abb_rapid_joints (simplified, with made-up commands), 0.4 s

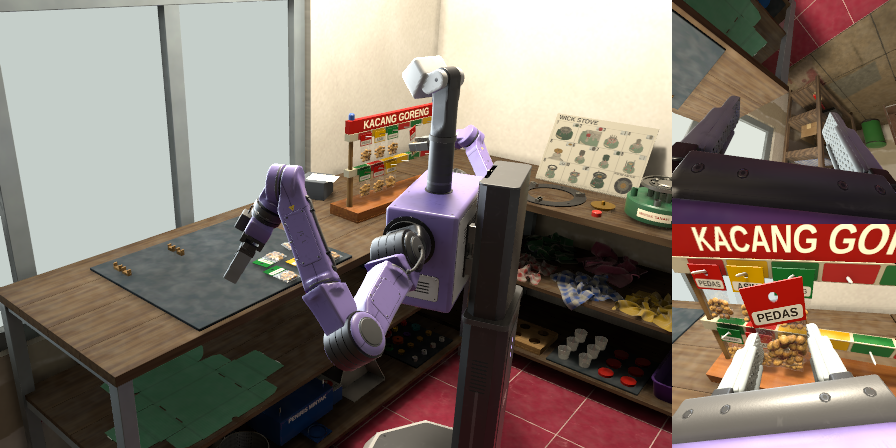R joints 141 135 87 99 79 75 -66, 325 -715 1020, 97 -11 -23, -8 -99 14, 50. L joints 154 106 73 132 -33 -150 104, 356 444 1031, 47 17 -87, -34 94 0, 94. Torso joints 613. Base. Camera -320 1494 1621, 37 -85 -37, -92 -40 1
T_ROB_R: MoveAbsJ [141.1,135.5,87.4,99.0,79.2,75.0,-65.7], v10, fine, tool0;
T_ROB_R: g_MoveTo 49.7;
T_ROB_L: MoveAbsJ [153.9,106.3,72.8,132.3,-33.4,-149.6,103.9], v10, fine, tool0;
T_ROB_L: g_MoveTo 94.0;
Set_torso [612.7];
Set_base [0.0,0.0,0.0];

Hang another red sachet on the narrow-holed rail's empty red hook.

T_ROB_R: MoveAbsJ [144.4,134.3,84.2,95.5,70.7,61.8,-46.8], v150, fine, tool0;
T_ROB_R: g_MoveTo 47.8;
T_ROB_L: MoveAbsJ [153.9,106.3,72.6,132.3,-33.6,-149.5,103.8], v10, fine, tool0;
